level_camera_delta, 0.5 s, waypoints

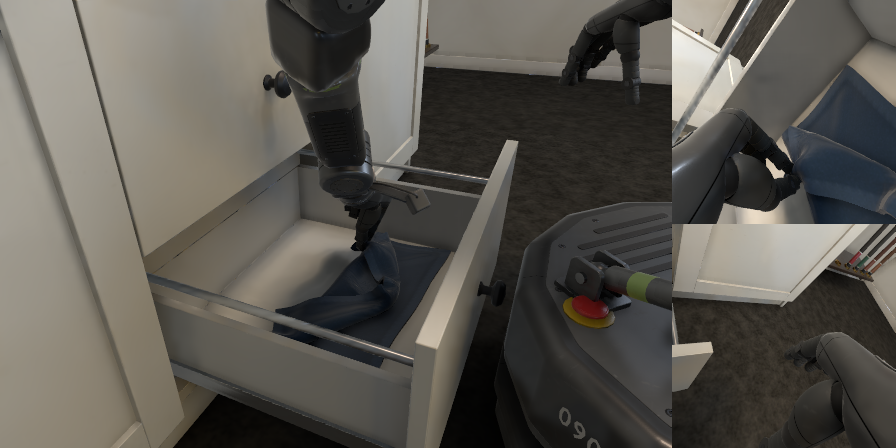R 377 178 695, 0 100 0, -34 0 94, 96, tips 15 -12 123, 21 106 124, 4 106 125, -13 107 122, -28 104 102. L 40 418 671, -16 98 15, -49 5 -87, 0, tips 15 -37 125, 16 -53 126, 7 -44 63, -10 -41 57, -22 -41 51. Camera 568, -1 50 87, 100 2 0

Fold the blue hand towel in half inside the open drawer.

R500501500 L563508506504513488500t500487495i503516494m500500500r500499499l500500500
